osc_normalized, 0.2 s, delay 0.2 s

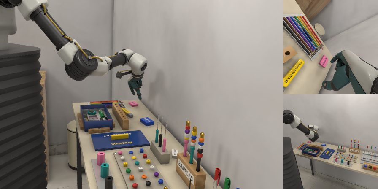R 480 -433 78, 25 -20 -95, 63 78 0, 43, tips 15 7 124, 15 87 126, 6 44 74, -10 40 66, -22 39 59. Base. Camera -727 -1025 494, 87 40 -29, 44 -90 5

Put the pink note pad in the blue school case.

[-0.005, -0.005, 0.000, 0.000, 0.000, 0.000, 0.10, 0.000, 0.000, 0.000, 0.000, 0.000, 0.000, 0.000, 0.000, 0.000, 0.000, 0.000, 0.000, 0.000, 0.000, 0.000, 0.098, 0.094, -0.003]
